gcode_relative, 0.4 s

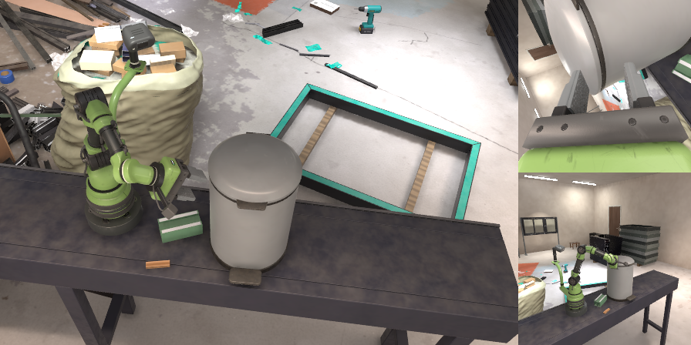R 307 -150 373, 75 37 -55, -43 -37 -83, 50. Camera 485 -876 1240, -2 68 -74, 99 10 7

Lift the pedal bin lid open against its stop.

G91 G1 X34.6 Y-29.9 Z-9.2 A9.5 B-7.5 C-10.7 S50.1
